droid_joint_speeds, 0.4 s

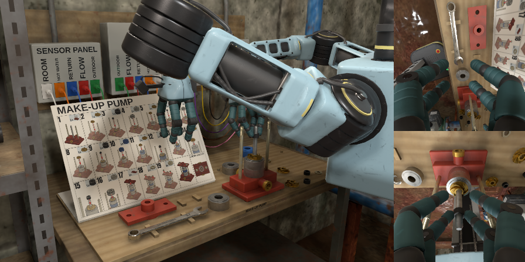R joints 108 29 -101 96 -56 90 -11, 399 -62 186, -31 7 -95, -24 -97 0, 28, tips 18 -22 131, 19 22 131, -19 15 135, -19 -16 135. L joints 135 52 -120 112 -63 87 31, 423 212 236, 0 0 -100, 93 -37 0, 29, tips 19 23 131, 19 -23 131, -19 -23 131, -19 23 131. Torso joints 646. Base. Camera -110 757 464, 63 -73 -28, -76 -65 0

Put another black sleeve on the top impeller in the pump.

[-0.13, 0.00, -0.11, 0.01, -0.08, -0.16, -0.06, 0.74, 0.000, 0.000, 0.000, 0.000, 0.000, 0.000, 0.000, 0.000, 0.000, 0.000, 0.000, 0.000, 0.01, 0.01, 0.00, 0.01, 0.00, 0.00, 0.00, 0.74, 0.000, 0.000, 0.000, 0.000, 0.000, 0.000, 0.000, 0.000, 0.000, 0.000, 0.000, 0.000, 0.000, 0.000, 0.000, 0.000]
